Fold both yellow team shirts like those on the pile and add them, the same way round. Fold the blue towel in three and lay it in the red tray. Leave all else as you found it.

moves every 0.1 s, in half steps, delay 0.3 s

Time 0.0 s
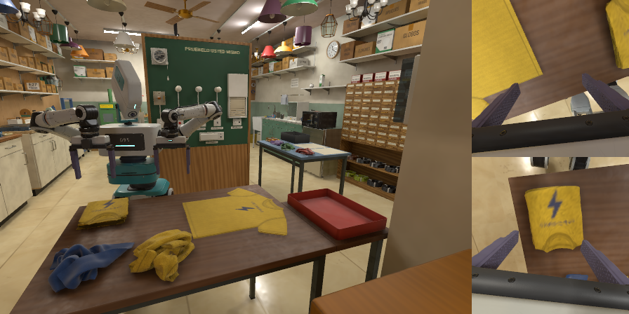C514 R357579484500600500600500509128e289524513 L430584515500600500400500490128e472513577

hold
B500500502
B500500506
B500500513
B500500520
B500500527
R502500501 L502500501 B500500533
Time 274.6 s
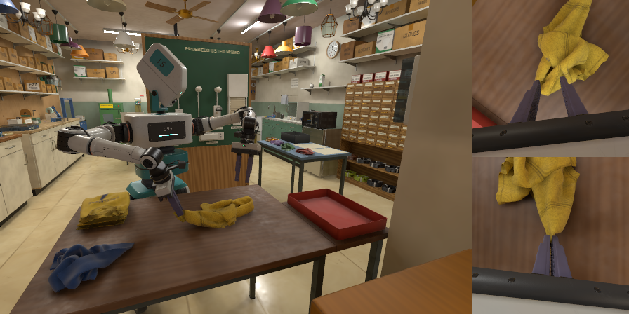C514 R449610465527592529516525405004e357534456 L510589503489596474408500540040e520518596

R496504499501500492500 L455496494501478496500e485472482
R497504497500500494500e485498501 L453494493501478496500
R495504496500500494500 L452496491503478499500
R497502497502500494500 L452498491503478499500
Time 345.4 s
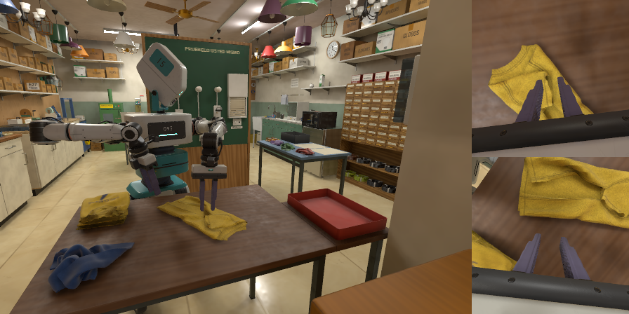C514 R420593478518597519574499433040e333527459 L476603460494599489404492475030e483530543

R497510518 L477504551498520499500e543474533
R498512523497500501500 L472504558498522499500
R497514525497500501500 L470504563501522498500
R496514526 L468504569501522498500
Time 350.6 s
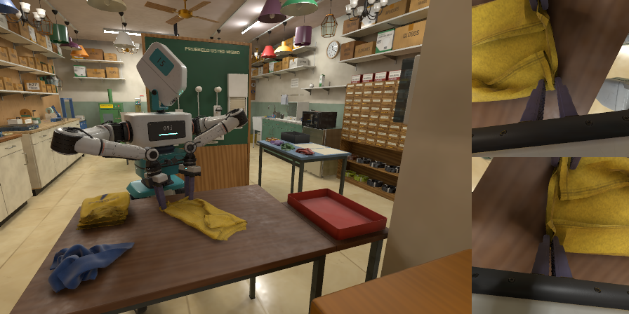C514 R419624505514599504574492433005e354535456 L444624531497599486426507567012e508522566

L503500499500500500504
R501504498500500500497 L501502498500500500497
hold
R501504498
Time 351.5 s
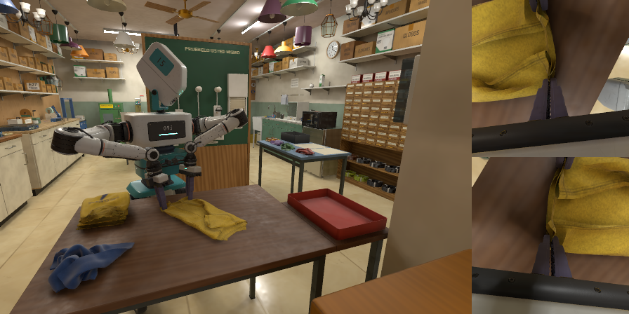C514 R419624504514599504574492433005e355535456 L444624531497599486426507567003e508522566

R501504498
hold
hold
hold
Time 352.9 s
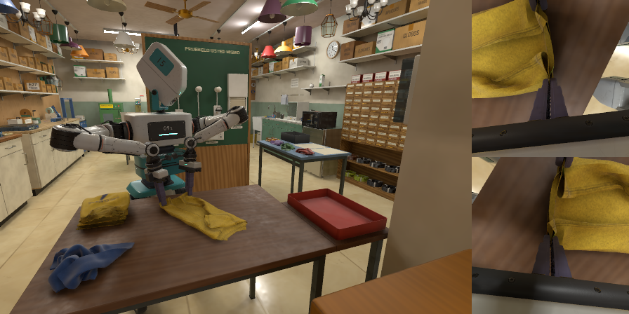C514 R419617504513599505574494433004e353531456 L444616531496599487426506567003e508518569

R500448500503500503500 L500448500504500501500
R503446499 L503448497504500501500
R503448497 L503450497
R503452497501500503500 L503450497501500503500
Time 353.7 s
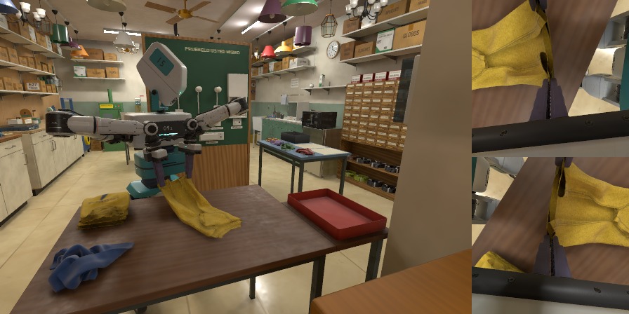C514 R419593504510599508574498433004e349519458 L444592531492599490426501567003e510506579

R533480470502500505500 L533480470503500503500
R542482462503500503500 L543482460503500503500e508508507
R548486458503500503500 L547486456503500503500e507508505
R548492456501500503500 L548492456503500503500e504510500
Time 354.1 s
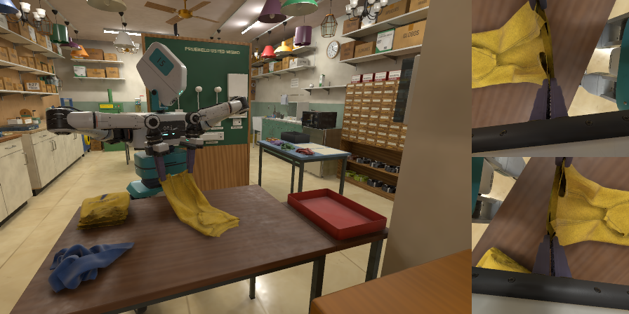C514 R423586500507599510574502433004e352517459 L448586528490599492426498567003e511506581

R548502456501500503500 L548502456503500503500
R548510456501500503500e538504501 L548510456
R548518456503500503500e542506503 L548518456501500503500
R549524454 L548524456503500503500
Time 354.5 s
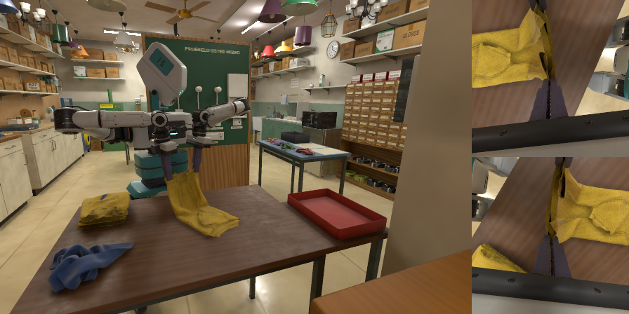C514 R433584491504599513574505433004e360518459 L458583519487599495426494567003e512509581

R549528454501500503500 L548528456
R548532456501500503500 L548532456502500501500
R548538456502500501500 L548538456501500503500
R549544454502500501500 L549544454501498503500
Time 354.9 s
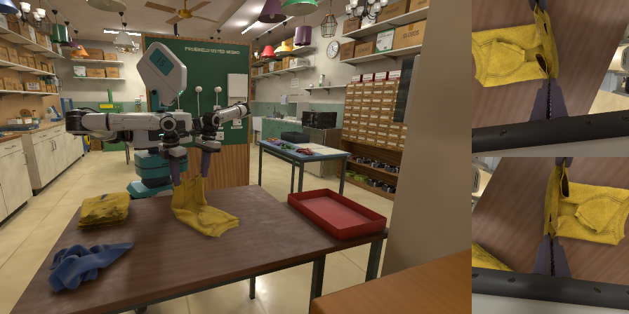C514 R444588482502599515574509433004e370520459 L469588509485599497427490567003e513515577

R549548454 L549548454501498503500e490528471
R546550457499500502500 L546550457
R536542467499500502500 L536542467500500500500
R526530478502500501500 L526530478502500501500
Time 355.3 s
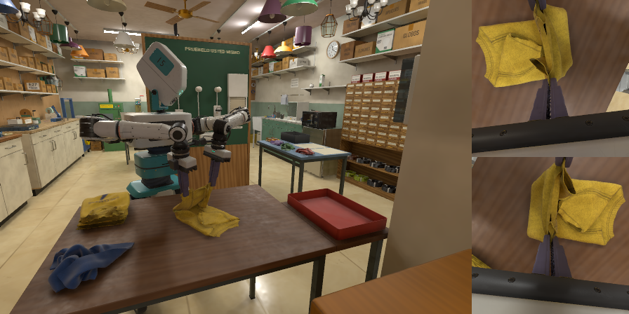C514 R454596472500598518574512434004e381527461 L479596499483598499426488567003e511522571

R512514490 L511514489
R503504497
L500500500
hold
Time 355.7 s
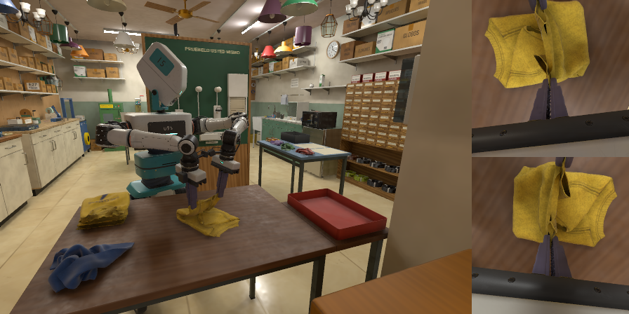C514 R461605466498598519574514434004e388532464 L486604493481598501427486566003e509527566

R500500500
hold
R503502499 L501500498498500499500
R512508490496500499500 L511506489497500497500
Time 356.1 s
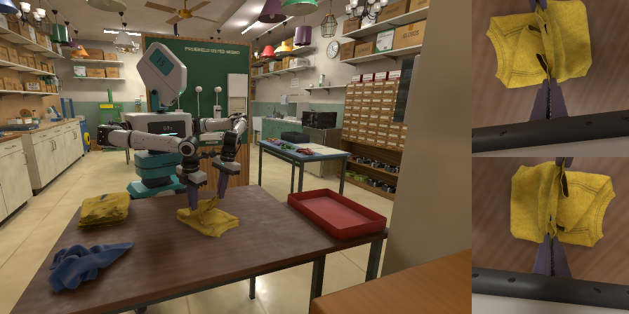C514 R461605466499598518574513434004e388532464 L486605493482598500427486567003e509527566

R522516481495500496500 L522516481495500496500
R533524470494500493500 L532526471495500496500
R539530463494500493500 L537530463496500494500
R537530465494500493500 L537530463494500493500
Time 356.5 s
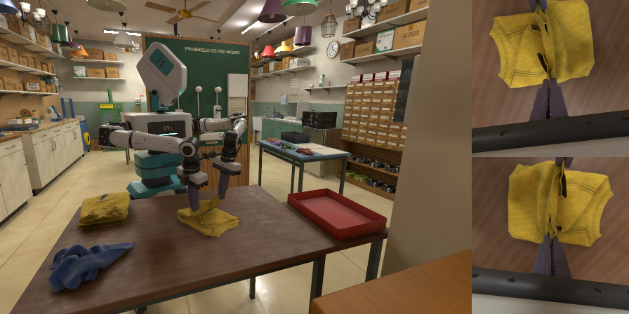C514 R464606463500599517574511433004e390533465 L489606491483599498426489567003e509528566

R533530470494500493500 L533530468494500493500
R526526476 L526526476496500494500
R520526482495500496500 L520524482496500494500
R516524485495500496500 L515524484
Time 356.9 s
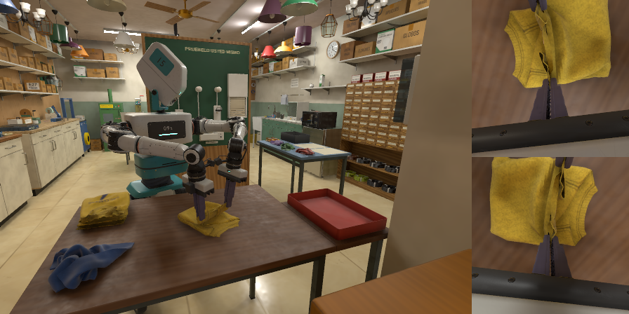C514 R472613456504599513574505433004e397537469 L497613483487599495426494567003e506534561

R514520486495500496500 L514522486495500496500e495506496
R511514489497500497500 L510516491
R507510492497500497500 L507510494497500497500
hold
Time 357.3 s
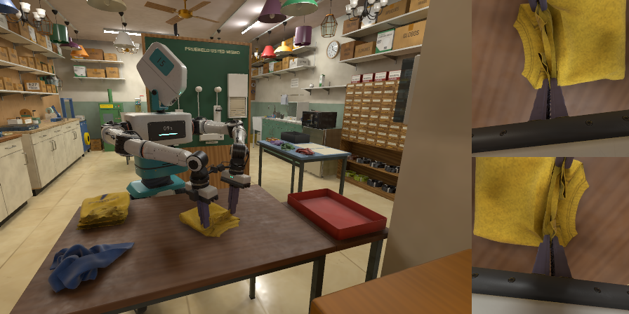C514 R475618453507599510574502433004e401541471 L500618480490599492426498567003e504536559

hold
hold
R503500499499500497510 L503500499499500497510
R503500499498500495511 L503500497495500496512
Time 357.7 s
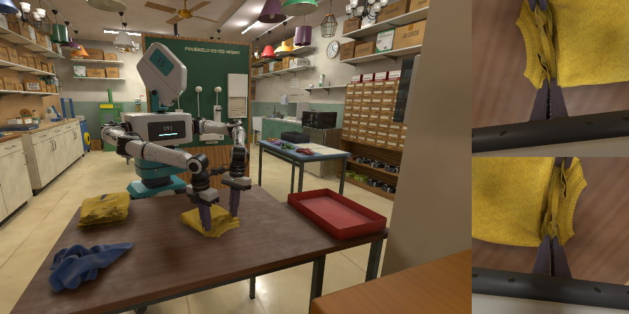C514 R476619452508599509574500433004e401541472 L501619479491599491426500567003e504537558

R503500497496500494500 L503500497495500496500
R504500495495500496518 L506498496496500494514
R507500494495500496500 L507498494496500494500
R507498494496500494500 L508498495495500496500
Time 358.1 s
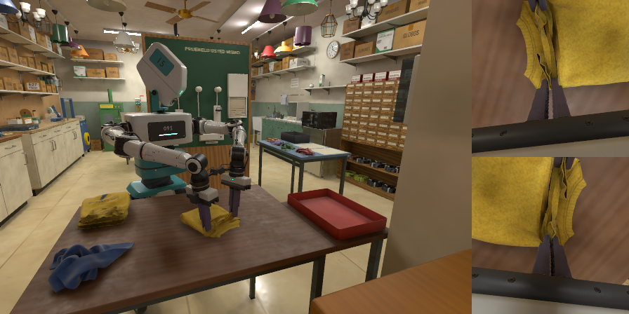C514 R477619451511599507574497433014e399541470 L501619478494599489426503567015e505536559

R510498491496500494500 L510500491495500496500
R513498488494500493500 L513500488494500493500
R518500487494500493500 L514500486494500493500
R516500485494500493503 L516498485494500493503
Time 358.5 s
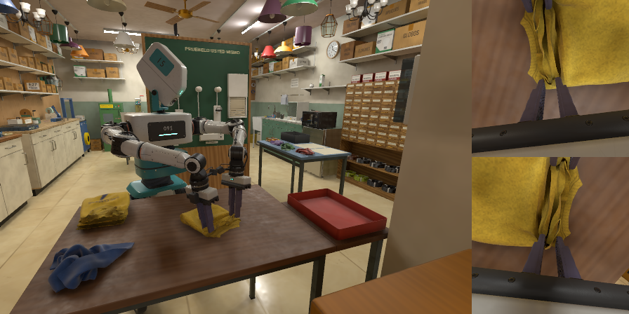C514 R478619450515599504574492433022e397541469 L503619477497599485426508567022e505535560

R516500485494500493500 L516498485494500493500
R516498487494500493500 L514498486494500493500
R512488490496500494500 L511490489496500494500
R507478492497500497500 L509478493497500497500
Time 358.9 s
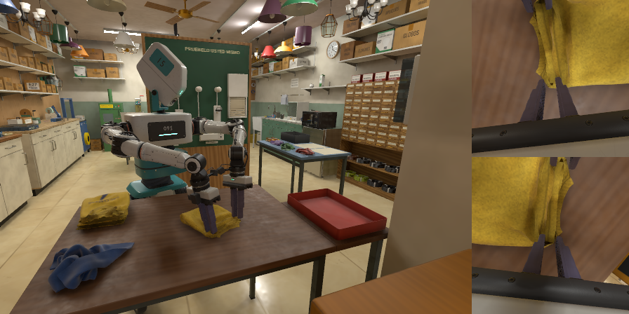C514 R482619447519598499573485434022e398541469 L507619474502598481427515567022e505535560

R505466493497500497500 L506466496497498497500
R506460496 L506460496e499474502
R503464497499500497500 L504464495499500497500e497474501
R503474497 L503474497
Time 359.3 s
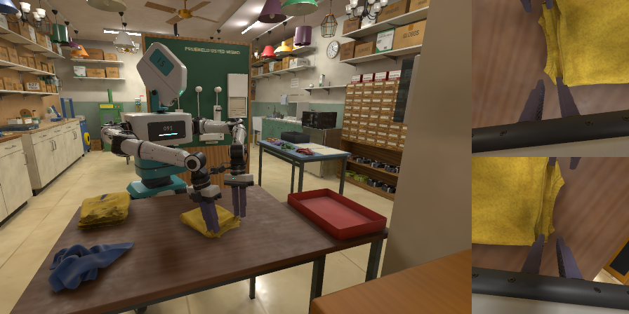C514 R484615445523597496573481434025e397539469 L509614472506597478427519566025e505533560

R501488498498500499500 L503488499498500499500
L500496500
hold
hold
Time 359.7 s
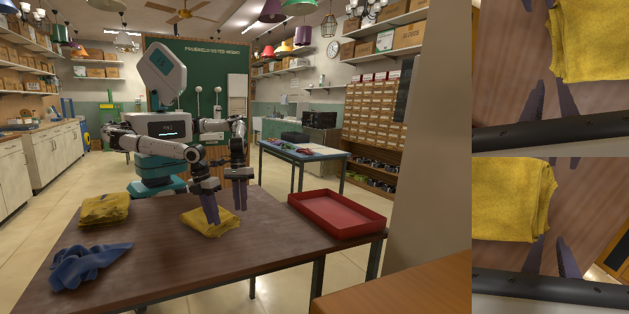C514 R485609444524597495573479435025e397536469 L509609471507597477427521565025e505529561

R493498502502502501503 L497502501503516499508
R485496507506504500504 L493502502505532498515
R470492512506504500500 L487500501506538496500
R456490515506504502506 L480500501506538496522
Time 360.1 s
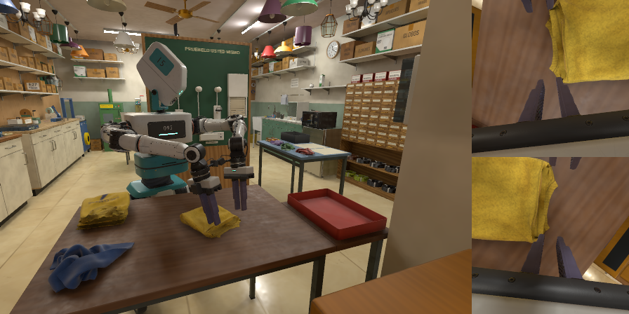C514 R484609444524597495572479434025e396535468 L509609471506597477430521569025e505530561

R442486519506504502500 L475500504506536496500
R432486522506504502500 L471500504505536498509
R422482526507504503500 L466500504505538498500
R414480530507504503503 L464500506507538498507
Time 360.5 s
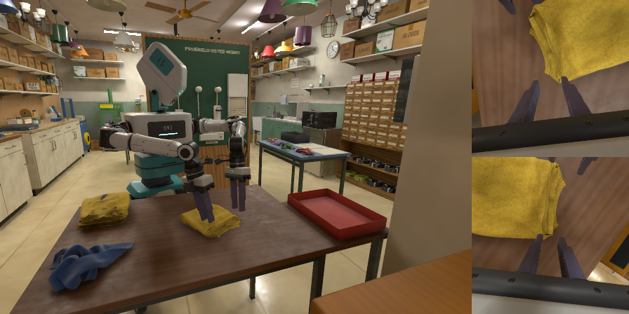C514 R475606448523597499570483431031e386533463 L505609472503598480453519586047e504531560

R409478532508504501500 L462500505505536498500
R404478534508502501500 L459502506506536496507
R399478535507502503500 L459502506506536496500
R399478535507504503503 L459500506505536498507
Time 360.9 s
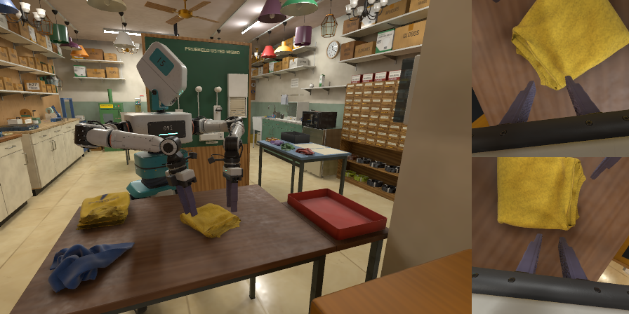C514 R457602454522597502568486428034e367529457 L498609473500599484480516597061e503532558

R399476535507504503500 L461500507505536498500e487494489
R401478536507504503500e410500513 L459500506505538498507
R404478534507504503500e414494519 L462500505508538496500
R410478535507502503503e415502522 L466498506507536498507
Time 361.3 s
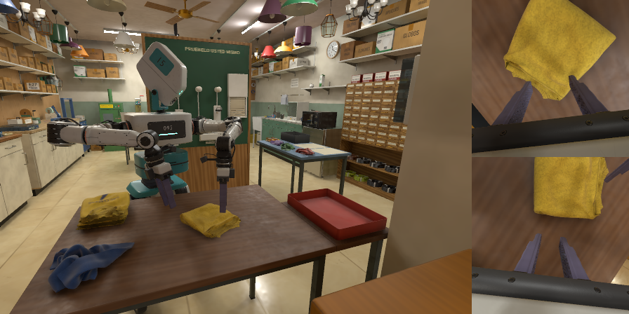C514 R435597461522597506566489426037e345528457 L489609474498599488507512599075e501531556

R417482533507502505500e423508522 L468502505505536498500
R425484530507504505500 L470502506505536498507
R437486526507504503500 L474502505506536496500
R449488523507504503503 L482500504506536496507
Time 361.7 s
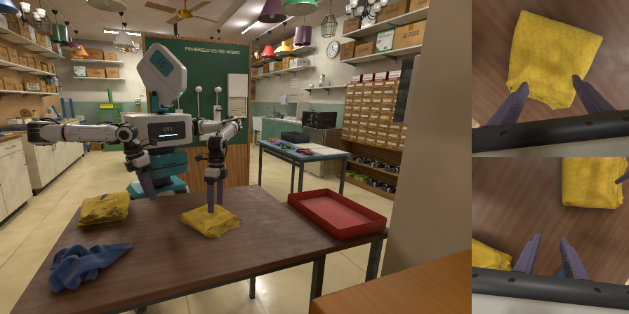C514 R416593469521597509564493424040e326529462 L481609476498600493535507593089e497531553

R463492518507502503500 L487500501505538498500
R475494516507502503500 L493502502505534498500
R487498512 L497510501503520499500
R495500509 L500518500
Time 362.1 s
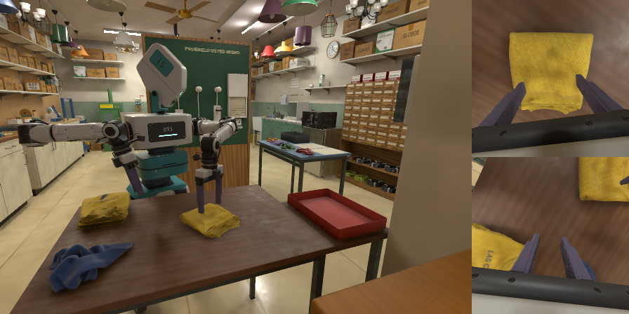C514 R404590474520597513562498422043e316531466 L477609476499600498560502580103e494532550

R497500507 L502528501
R497500507 L500534500500500500500
R498500506 L500538500e497516497
R499500504 L500538500e497516497
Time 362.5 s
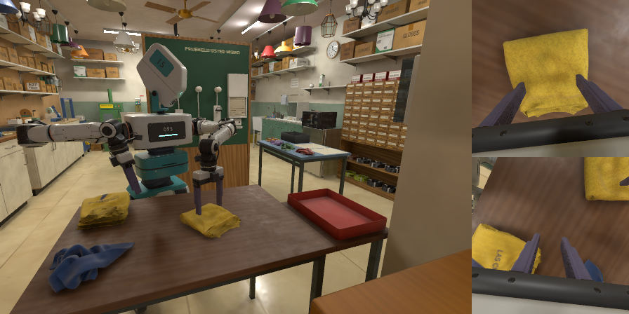C514 R402590476520597515562500421043e314531467 L476613477500600499567501574103e494534549

R499500504 L500530500e497510497
L500520500e499510497
L500510500e499508497
L500506500e499504497
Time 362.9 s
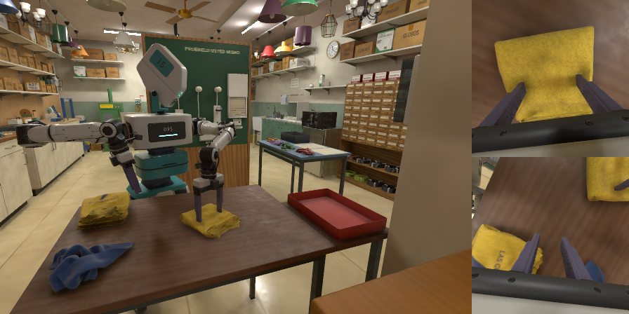C514 R402590477519597515562500421043e314531467 L476620477500600500567500574103e493537549

hold
hold
hold
L499502502500488500500
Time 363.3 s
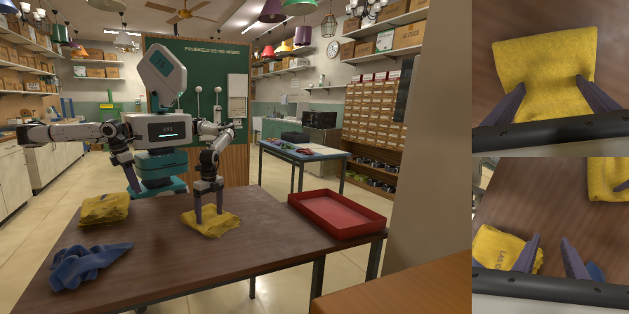C514 R402590477520597515562500421043e314531467 L476621477500600500567500574103e493538548

L497502503500476500500
L497502503500470500500
L496500505500470500500
L495500507500472500500
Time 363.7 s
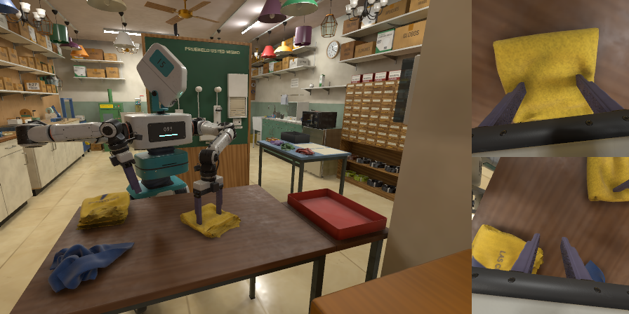C514 R402590477520597515562500421043e314531467 L476622477500600500560500580103e493538549

L493502508500472500500
L493502508500470500500e502492501
L490502509502470501500e501492503
L490500509501470503500e503492503
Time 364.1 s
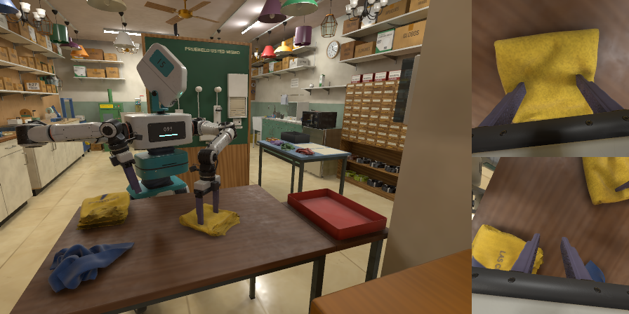C514 R402590477520597515562500421043e314531467 L475621478500600499542500591103e494538549

L490500509499472502500e507496505
L492502510500472500500e505496504
L492502510500472500500
L493502506500470500500
